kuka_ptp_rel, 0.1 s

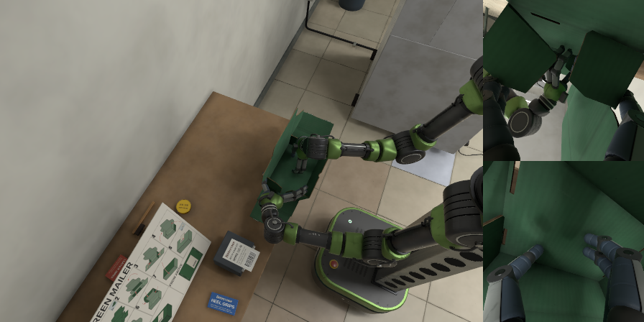R joints -31 9 92 -38 -89 -93, 528 -27 821, 13 12 -98, -55 83 3, 61, tips 0 -40 145, 12 39 146, -12 37 147. L joints 14 5 80 -107 67 4, 525 99 877, -9 -97 -21, 97 -4 -22, 126, tips 0 91 136, 12 -88 138, -12 -88 138. Torso joints 635. Base. Camera 411 656 2043, 23 -42 -88, -88 -47 -1

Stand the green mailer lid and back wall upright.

R: GRIP(60.8)
R: SET_index({index_x 0.0, index_y -1.0, index_z -0.5})
L: PTP_REL {A1 -0.20, A2 0.71, A3 -1.13, A4 0.49, A5 -0.53, A6 -0.71}
